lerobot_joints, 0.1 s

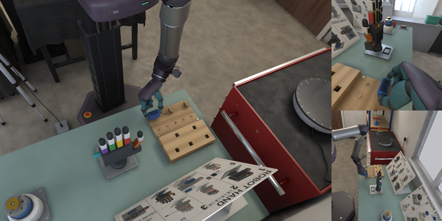R joints -2 78 15 114 65 -65 51, 433 -35 40, 51 -6 -86, -11 -99 0, 24, tips 15 19 124, 15 73 125, 6 43 69, -10 40 61, -21 40 55. Torso joints 872. Base. Camera 816 -347 839, -39 38 -84, 57 81 11
{"j1.pos": -1.8, "j2.pos": 77.6, "j3.pos": 14.8, "j4.pos": 114.3, "j5.pos": 65.2, "j6.pos": -64.6, "j7.pos": 51.0, "grip.pos": 25, "thumb_x.pos": 14.9, "thumb_y.pos": 19.4, "thumb_z.pos": 124.0, "index_x.pos": 15.3, "index_y.pos": 73.1, "index_z.pos": 125.2, "middle_x.pos": 6.3, "middle_y.pos": 43.3, "middle_z.pos": 68.8, "ring_x.pos": -9.9, "ring_y.pos": 40.2, "ring_z.pos": 61.0, "little_x.pos": -20.9, "little_y.pos": 39.8, "little_z.pos": 55.3, "t1.pos": 871.8, "forward.pos": 0.0, "left.pos": 0.0, "turn_left.pos": 0.0}

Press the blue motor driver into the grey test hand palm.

{"j1.pos": 2.4, "j2.pos": 73.3, "j3.pos": 11.8, "j4.pos": 117.7, "j5.pos": 61.1, "j6.pos": -61.7, "j7.pos": 50.3, "grip.pos": 10, "thumb_x.pos": 16.0, "thumb_y.pos": 34.4, "thumb_z.pos": 121.2, "index_x.pos": 17.3, "index_y.pos": 58.4, "index_z.pos": 122.1, "middle_x.pos": 6.3, "middle_y.pos": 43.3, "middle_z.pos": 66.8, "ring_x.pos": -9.9, "ring_y.pos": 40.3, "ring_z.pos": 58.7, "little_x.pos": -21.0, "little_y.pos": 39.8, "little_z.pos": 53.8, "t1.pos": 871.8, "forward.pos": 0.0, "left.pos": 0.1, "turn_left.pos": 0.0}
